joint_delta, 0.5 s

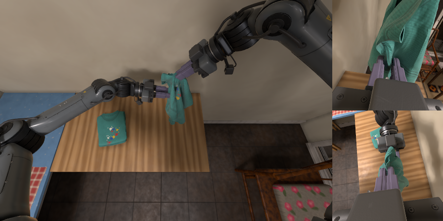R joints 97 39 -77 96 -70 26 68, 521 -50 561, 0 65 -76, 100 0 0, 3. L joints 65 40 -82 89 -22 35 57, 538 -14 413, 0 -98 -21, -100 0 1, 18. Torso joints 756. Base. Head 0 66. Camera 220 0 926, 41 0 -91, 0 -100 0

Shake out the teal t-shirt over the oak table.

R500500500500500500501497 L500500500500500500500485 B500500500
